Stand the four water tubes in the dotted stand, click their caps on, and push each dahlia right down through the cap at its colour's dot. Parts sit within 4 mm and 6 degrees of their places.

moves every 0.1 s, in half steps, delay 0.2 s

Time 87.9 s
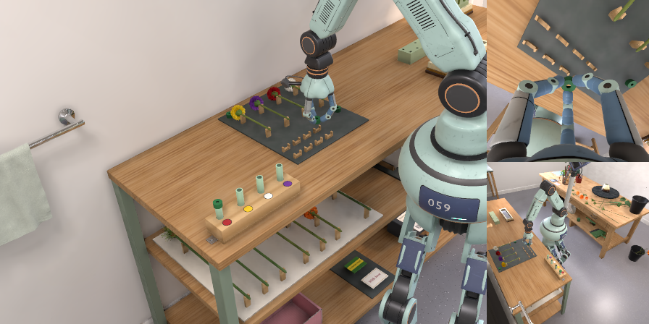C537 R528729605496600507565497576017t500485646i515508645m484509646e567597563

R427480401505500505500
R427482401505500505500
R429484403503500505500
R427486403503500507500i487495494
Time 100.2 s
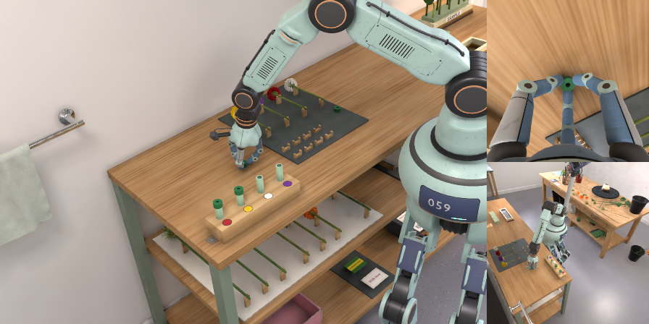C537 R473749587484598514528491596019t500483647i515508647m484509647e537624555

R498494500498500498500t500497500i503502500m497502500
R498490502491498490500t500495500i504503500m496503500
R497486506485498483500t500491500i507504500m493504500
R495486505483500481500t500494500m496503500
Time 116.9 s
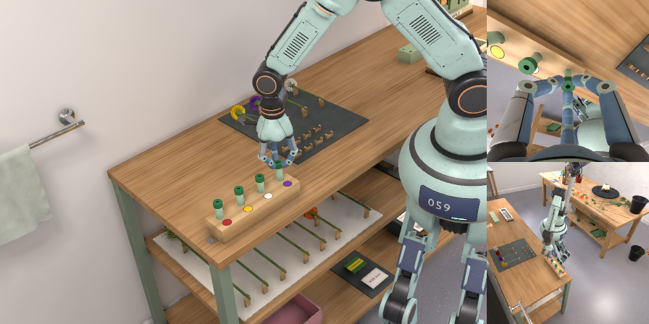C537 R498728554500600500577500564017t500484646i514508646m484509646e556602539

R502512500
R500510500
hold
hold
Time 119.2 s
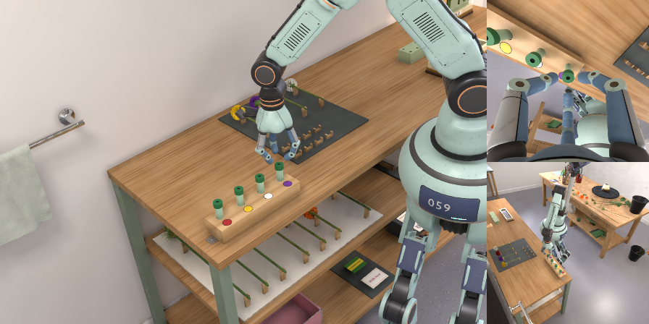C537 R498721554501600499577500563035t500475646i523513646m479513646e559599539

R512506601t500504500i496498500
R513510616502500500500t500502500i498499500m499500500
R515512620t500503499i495497498m504497498
R515512620t500501500i498499500m501500500
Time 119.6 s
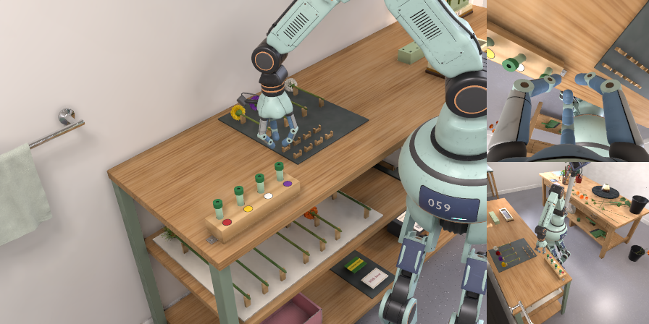C537 R500720570501600499577500563023t500480646i518511647m484509646e559599546

R515512620t500503499i495497498m505497498
R515512618t500507497i491495496m509495496
R514512622t500499501i501500501m498501501
R513512618t500501500i499499500m501500500
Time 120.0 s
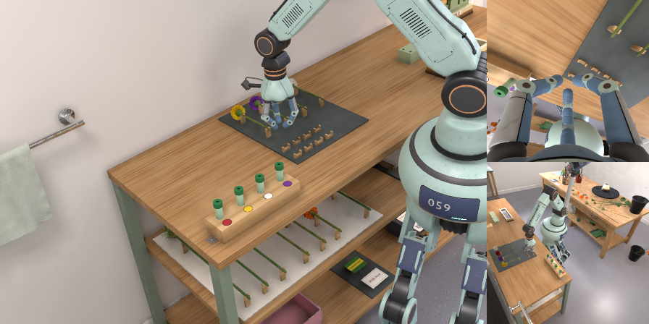C537 R503723596501600499577500564017t500483646i514508646m486508646e557603560

R515512620t500496502i505503503m494503503
R515512618t500498501
R513512620504500503500
R513512618
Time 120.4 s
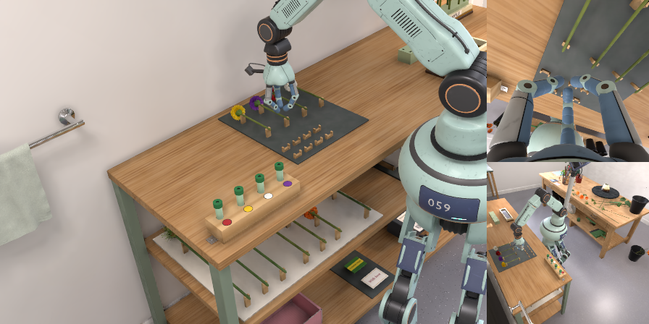C537 R505725623501600499577500563013t500484646i512507645m488507645e555610575

R515512620
R514514614
R512518599
R509522581
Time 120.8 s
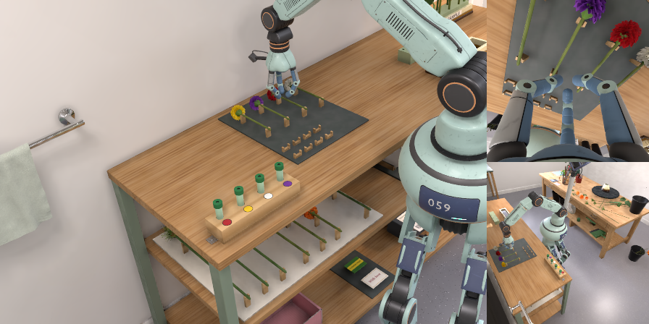C537 R508728649500600500577500563018t500483647i515509647m485508646e556621591

R504524549
R502526523
R501518506
hold
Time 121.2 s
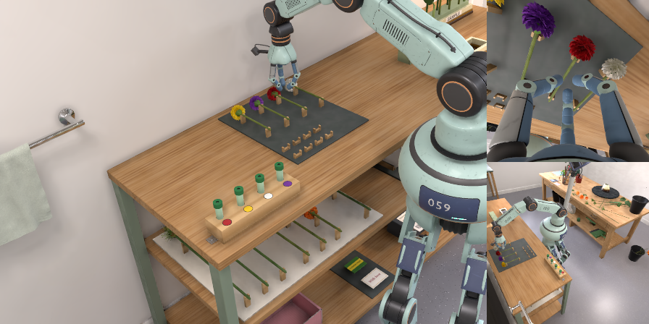C537 R510732666500600500577500563018t500482647i515509647m485508646e557634602

hold
hold
hold
R498516500
R498530500
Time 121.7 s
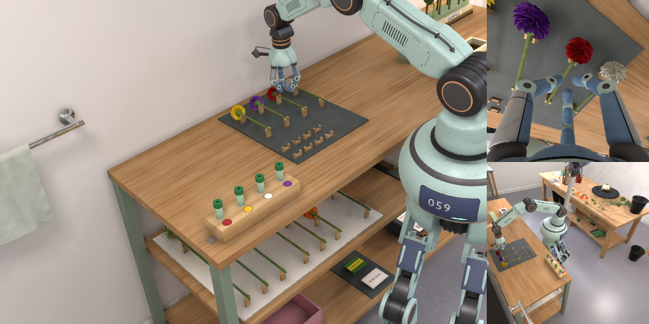C537 R510735667500600501577500563018t500482647i515509647m485508646e557635603

R498534500
R500528500
R500522500
R500518500
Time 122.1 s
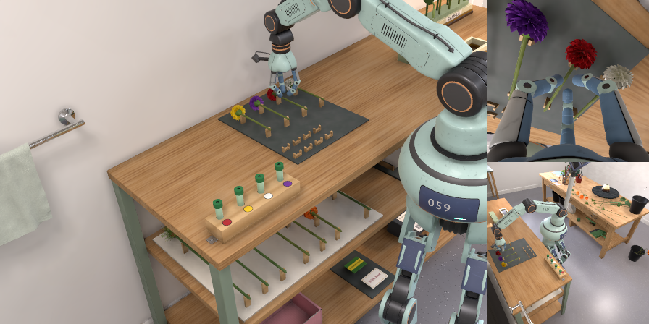C537 R510740667500600501577500563018t500482647i515509647m485508646e556638604

R500510500
hold
hold
Rt500505500i496497500m504498500
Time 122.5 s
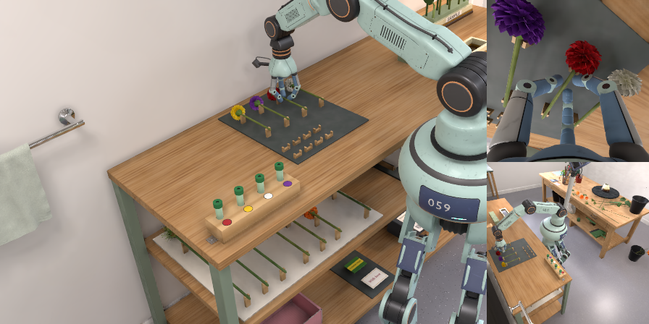C537 R510743667500600501577500563018t500482647i515509647m485508646e555640605

hold
Rt500505500i495497500m505498500
Ri495497500m505498500
Rt500500499i499499500m505497500
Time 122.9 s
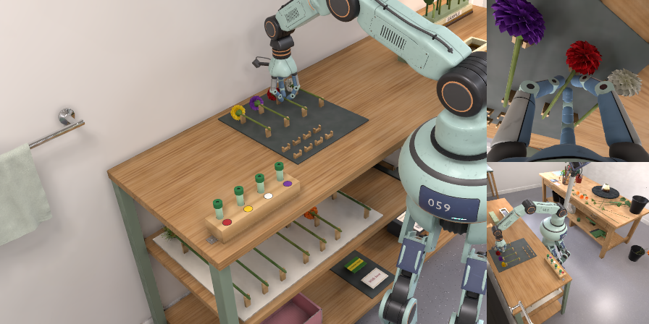C537 R510743667500600501577500563012t500486647i512507647m488507647e555640605

Rt500500499m505496499
Ri501500499m505496499
Rt500502499i496497498m503498498
Rt500506498i492495496m506496496
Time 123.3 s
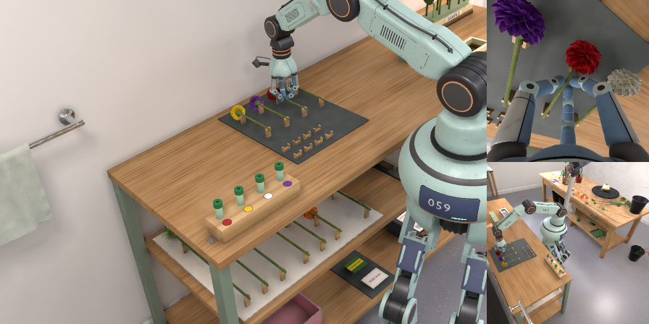C537 R510743667500600501577500563008t500486647i510506647m492506647e555640605

Rt500507497i491495496m507495495
R500496500i494496497m506495496
R500480498
R497462493502498500500
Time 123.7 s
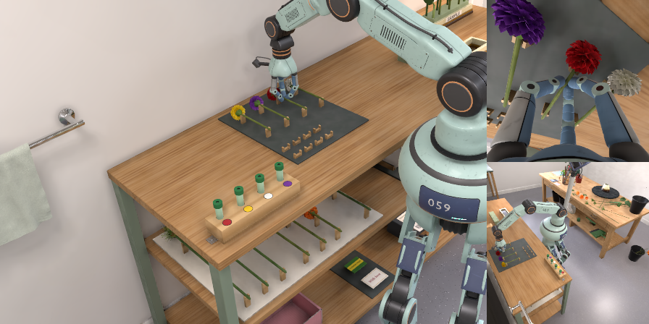C537 R510743667500600501577500563004t500487646i507505646m494505646e555640605

R491448470501498504500
R481440442503498509500
R472446412505502517500
R465458391510506526500
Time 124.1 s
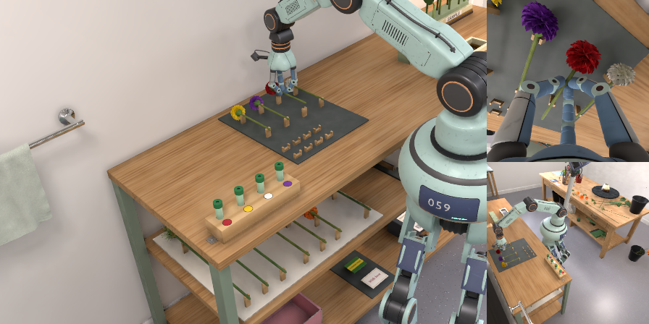C537 R508734663498600502577501564004t500487646i507505646m494505646e556633602

R463466382514508529500
R463470382517508529500
R463472378522504528500
R465474381525498522500
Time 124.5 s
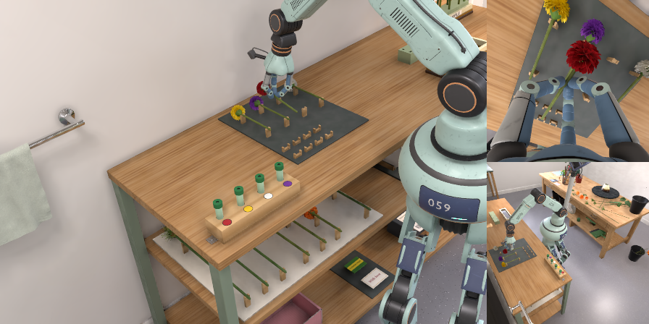C537 R500725639479597511578510562004t500487646i507505646m494505646e558613584

R463474378531488519500m504495497
R461474380538480516500
R463474382540474517500
R461474380540472517500
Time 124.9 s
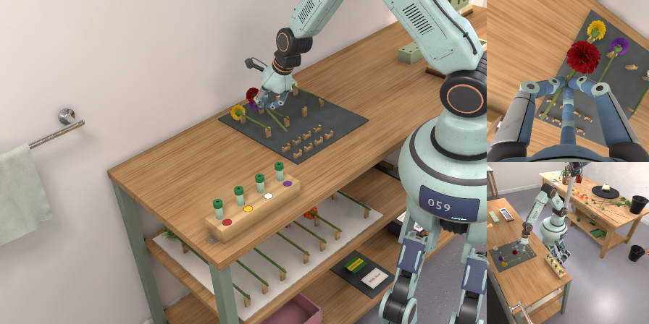C537 R493720616463589526574511566004t500487646i507505646m494505646e561600562

R459472380537476520500
R458472384532484526500
R458474384530490529500
R459474382530492529500
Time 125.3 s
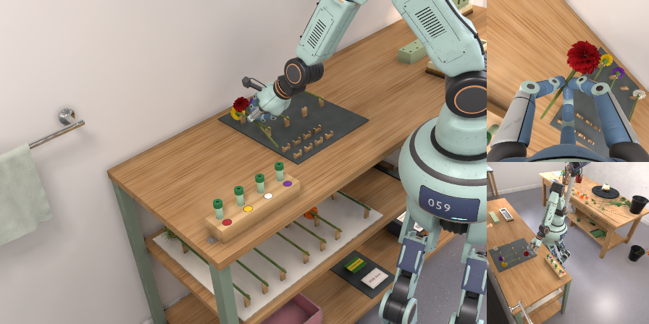C537 R484713588443570543559498581003t500487646i507505646m494504646e563596543

R458476384530494529500
R459476382531496532500
R458476384533500536500i496495497
R456476383530504537500
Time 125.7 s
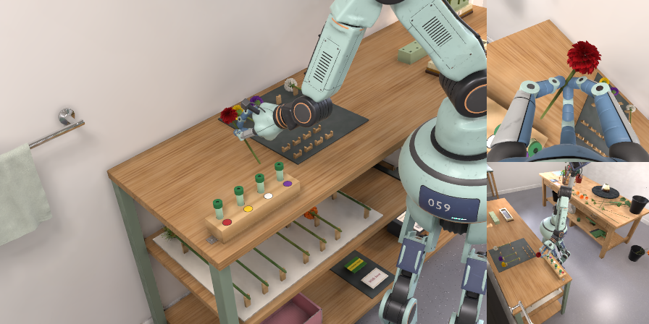C537 R475706561427544552555493583003t500487646i507505646m494504646e560600528

R455476381528508539500
R456478383524508540500
R461484394514504535500
R468490414506500525500
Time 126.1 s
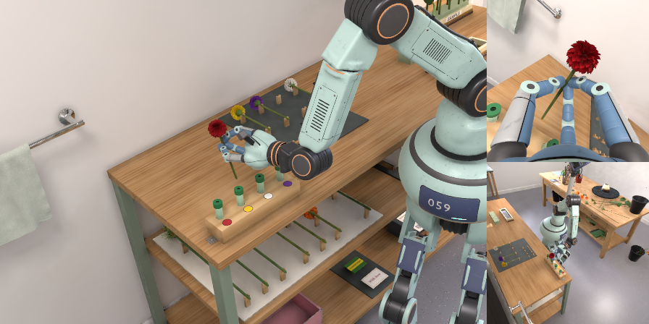C537 R467701539422516560560492580003t500487646i507504646m494504646e552612509

R479502444502498514500
R486512471
R492510487500498502500
hold
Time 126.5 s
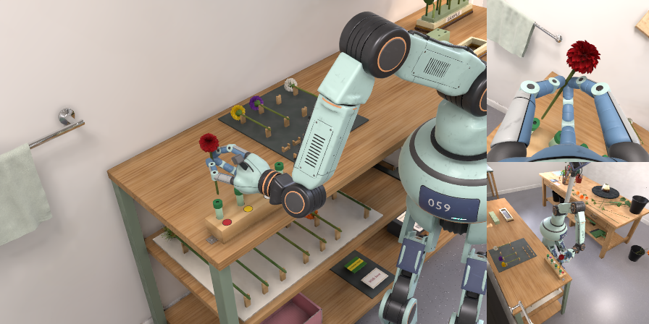C537 R461699519422497562562499578003t500487646i507504646m494504646e548624498

R500502500
hold
hold
Ri496496498
hold
